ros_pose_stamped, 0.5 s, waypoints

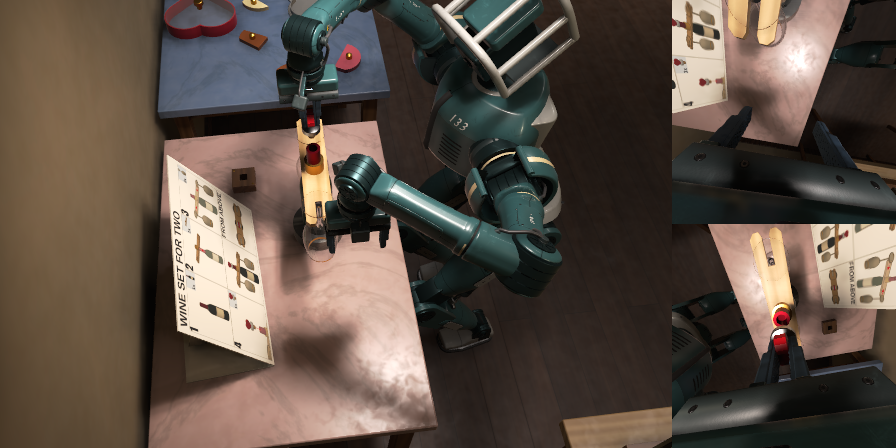R 432 38 385, -1 0 -100, 100 -8 -1, 14. L 391 290 299, -1 -1 -100, -100 9 1, 86. Base. Camera 537 874 1291, -10 -54 -84, -98 20 -1
right_pose: {position: {x: 0.4325, y: 0.0383, z: 0.3852}, orientation: {x: -0.734, y: -0.679, z: 0.005, w: 0.001}}
right_gripper: {position: 0.0138}
left_pose: {position: {x: 0.3909, y: 0.2896, z: 0.2992}, orientation: {x: 0.676, y: -0.737, z: -0.001, w: 0.008}}
left_gripper: {position: 0.0862}
base: {forward: 0.0000, left: 0.0000, turn_left: 0.000}

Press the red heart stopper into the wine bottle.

right_pose: {position: {x: 0.4335, y: 0.0474, z: 0.3794}, orientation: {x: -0.734, y: -0.679, z: 0.006, w: 0.002}}
right_gripper: {position: 0.0003}
left_pose: {position: {x: 0.3908, y: 0.2894, z: 0.2994}, orientation: {x: 0.675, y: -0.738, z: -0.003, w: 0.007}}
base: {forward: -0.0003, left: -0.0001, turn_left: 0.000}
